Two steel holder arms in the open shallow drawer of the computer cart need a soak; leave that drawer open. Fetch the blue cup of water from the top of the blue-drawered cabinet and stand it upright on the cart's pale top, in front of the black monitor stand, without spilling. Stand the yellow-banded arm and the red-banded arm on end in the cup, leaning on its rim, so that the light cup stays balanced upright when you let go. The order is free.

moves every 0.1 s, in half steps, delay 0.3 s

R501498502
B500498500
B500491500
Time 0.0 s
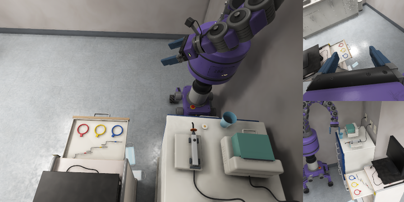C558 R521637396423559526534503594094e608568413

B501482500
B501473500
B502465500
B502457500
B502451500
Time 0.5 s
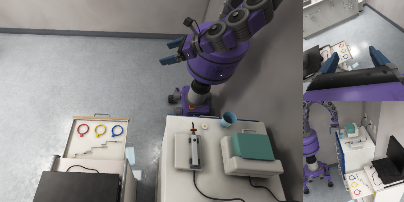C558 R518636395423559526534503594094e604568412

B502445500
B503440500
B503436500
B503434500
R501496504 B503431500
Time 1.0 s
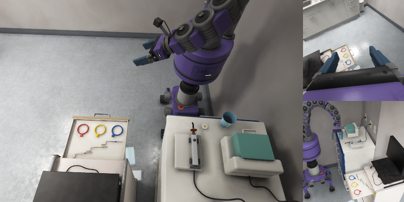C558 R490637395423559526534503594094e578568411

B503431500
B503431500
B503432500
B503435500
B502439500
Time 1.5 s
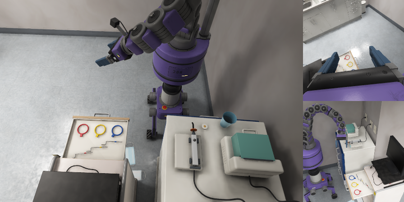C558 R453637394424559526534503594094e543568411

B502444500
B502450500
B502456500
B502463500
B501471500
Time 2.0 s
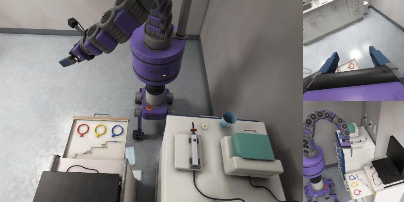C558 R419637393424559526534503594094e509568410

B501480500
B501489500
hold
hold
hold
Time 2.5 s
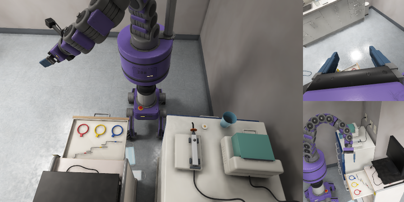C558 R402637393424559526534503594094e491568410

hold
hold
hold
hold
hold
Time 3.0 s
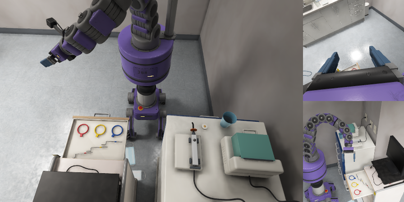C558 R404637392423559526534503594094e490568410

hold
R513502489493498498500
R526508473484494497500
R543516455475490494500
R560522438465488491500
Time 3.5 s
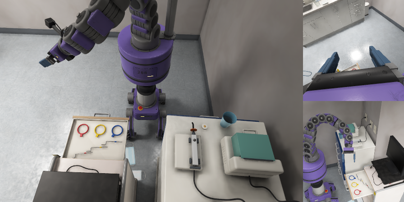C558 R403637392424559525534503594094e489568409

R578528423455484489500
R592534409450480486500
R601534410451478484500
R607530412455478480500
R613530419458480477500
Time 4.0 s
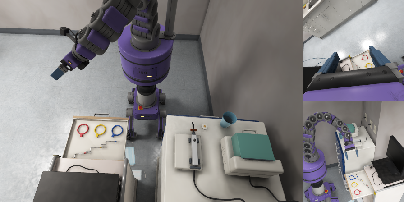C558 R419643376427568497524530592094e497567413

R615528424461482474500
R620530433466482472500
R624530442469484469500
R626530450473488467500
R629530455477490466500
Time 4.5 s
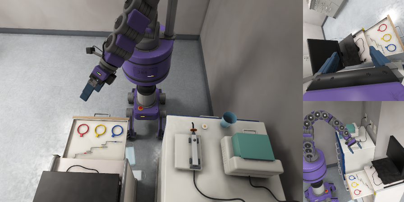C558 R449652353445572457518560578094e509569418

R632530465480492463500
R633530473482494462500
R634528481486496461500
R634530488489498459500
R634530494492502460500
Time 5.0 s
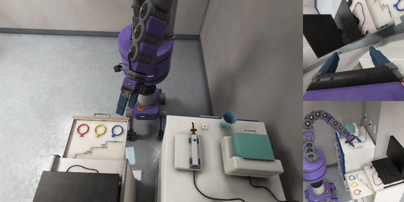C558 R484660341472573437532569565094e517571419

R632530501492504460500
R634532511494506460500
R633532515496508461500
R630532523499510462500
R627534528500512464500
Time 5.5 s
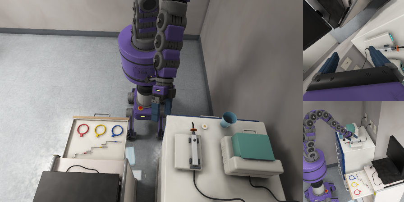C558 R524670339498571430559557557094e529576418

R624534536500512464500e558528507
R621536541502514465500e561530510
R615536548504516469500e573534520
R615536552502516471500
R610538558501518472500
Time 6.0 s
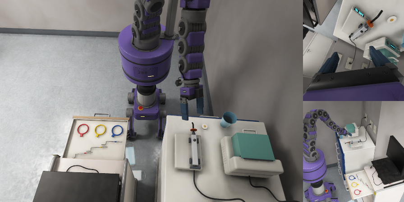C558 R555679345512570429579537549094e543582420

R608540563501518474500
R600538566503518478500
R592538565503518480500
R575530556502516482500e566544563
R559522545503512486500e547536553
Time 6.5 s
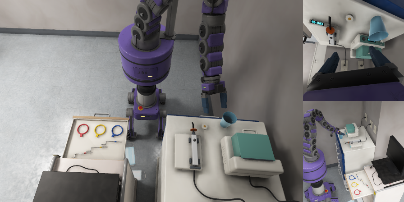C558 R586690360517567428593514535094e566593432

R539514531503508490500e533528537
R522506520500504494500e519518523
R508502510
hold
hold
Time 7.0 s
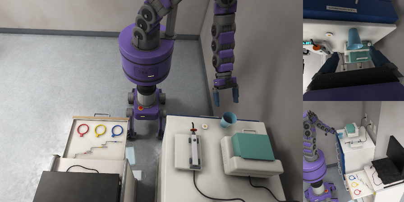C558 R603697372517567427597501523094e582604449

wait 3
R494496502
R492494503
R492494503
hold
hold
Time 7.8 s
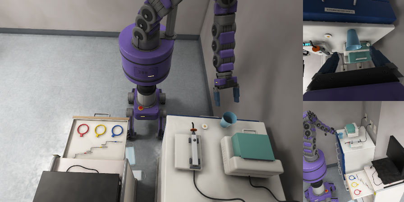C558 R604698373517566427597500523094e583605450

hold
R499506492
R501516480
R505530466
R510538456
R513544448
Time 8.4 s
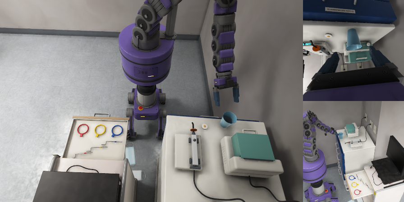C558 R604698372517566427597500523094e583605449

R513544447500500500497
R509542454
R510532462501498497497
R506522475
R503514486499498498497
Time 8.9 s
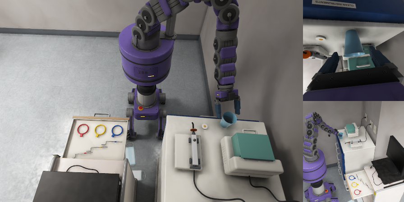C558 R607709360516567427598501522091e586615434

R501506496
R500498500500500500497
R498494501500500500500
R499496503500500500497
hold
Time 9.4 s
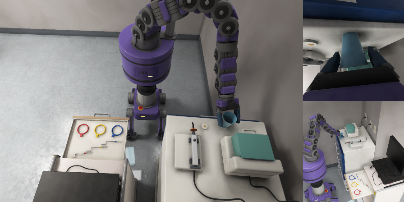C558 R609716353517567428597500523085e586621426

R499496503499500498497
hold
R497496503500498500497
hold
hold
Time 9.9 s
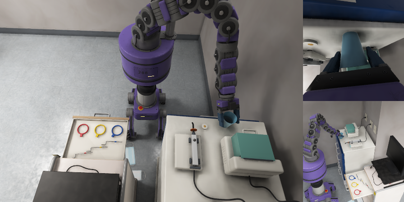C558 R609715353517567428597500523076e586621425

hold
R496498501500502500497
R496498501500500500496
R497498503500500500509
R497498503499500498497
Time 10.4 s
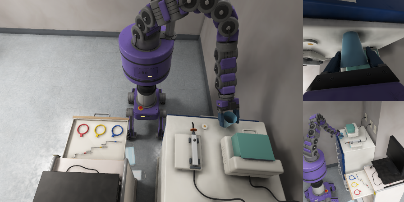C558 R609715353517567428597500523073e586621426

hold
R498496501500500500509
R498496501500500500497
R498496501500500500496
R497496503498500501509
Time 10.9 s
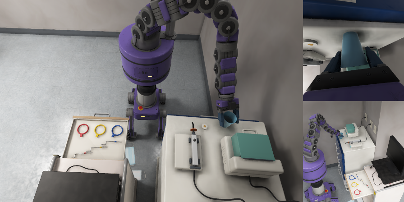C558 R609715353517567428597500523071e586621426

R497496503498500501497
hold
R498496501500500500496
R499496503499500498509
R497496503
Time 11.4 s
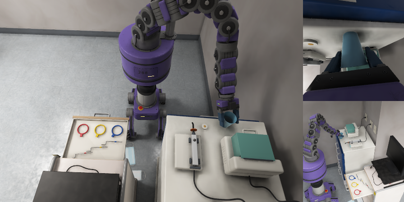C558 R609715353517567427597501523070e586621426

R497496503500500500497
R496498501500500500509
hold
R497496503
R499488503
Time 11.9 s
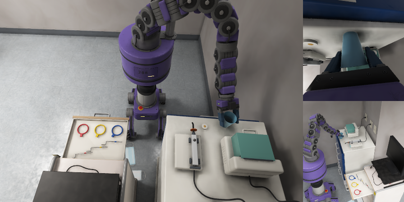C558 R609715353517567427597500523070e586621426

R499474503
R497456510
R493438517
R487426524
R479420525
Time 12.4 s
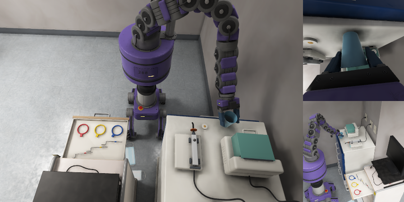C558 R609713353517566427597500523070e586619426

R458430509502504499500
R434448477500508500500
R416474452500510500500
R409490437500510500500
R407496436500510500500
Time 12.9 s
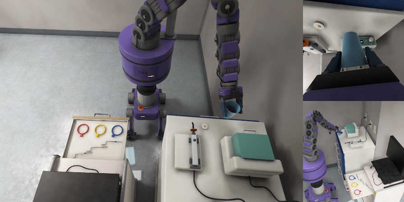C558 R605695357517567427597500522070e580603433

R407498436500512500500
R407498438498512501500
R408498440498510501500
R407500444500510500500
R404502447500510500500
